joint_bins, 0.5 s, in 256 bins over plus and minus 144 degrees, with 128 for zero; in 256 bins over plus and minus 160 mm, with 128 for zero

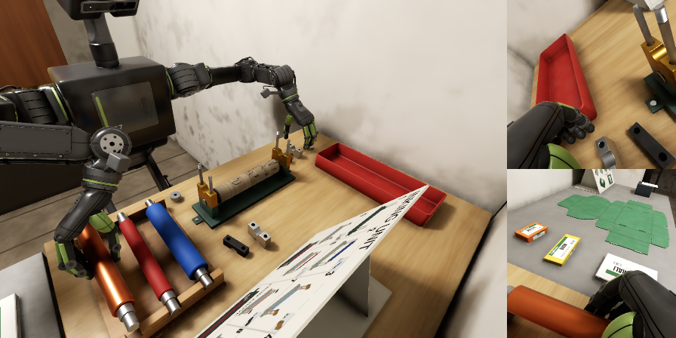R joints 115 35 -115 116 -109 103 -8, 492 -219 898, 46 2 -89, 5 -100 0, 29, tips 15 25 124, 20 70 125, 4 68 125, -13 65 122, -28 67 109. L joints 126 98 -115 118 75 -68 26, 405 444 880, -1 0 -100, -100 -6 1, 74, tips 15 -2 125, 21 -92 125, 4 -92 125, -13 -92 122, -28 -94 108. Torso joints 284. Base. Camera 867 -193 1321, -59 55 -60, 67 75 3

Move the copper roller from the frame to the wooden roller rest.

127 126 126 127 128 127 131 37 128 128 128 128 128 128 128 128 128 128 128 128 128 128 128 128 128 128 128 128 128 128 198 128 128 128 128 128 128 128 128 128 128 128 128 128 128 128 129 128 128 128
